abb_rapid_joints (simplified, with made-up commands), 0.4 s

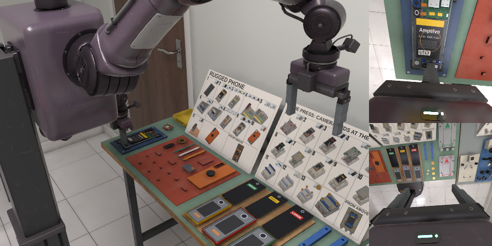R joints -11 133 3 102 -68 38 116, 424 -448 452, 0 0 -100, 0 -100 0, 110. L joints -7 -3 36 91 -13 -83 -23, 347 420 30, 1 1 -100, 1 -100 -1, 0. Torso joints 855. Base. Camera -194 -896 838, 48 74 -47, 82 -57 -6
T_ROB_R: MoveAbsJ [-11.3,132.6,3.3,102.3,-68.3,38.1,115.5], v10, fine, tool0;
T_ROB_R: g_MoveTo 110.0;
T_ROB_L: MoveAbsJ [-6.9,-3.0,36.4,91.2,-12.8,-82.8,-23.3], v10, fine, tool0;
T_ROB_L: g_MoveTo 0.0;
Set_torso [855.3];
Set_base [0.0,0.0,0.0];

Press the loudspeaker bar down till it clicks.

T_ROB_R: MoveAbsJ [-11.2,132.7,3.4,102.2,-68.4,38.3,115.4], v10, fine, tool0;
T_ROB_L: MoveAbsJ [-6.5,-3.3,36.7,91.9,-13.0,-84.2,-23.4], v10, fine, tool0;
Set_torso [854.3];
Set_base [0.0,0.2,0.0];
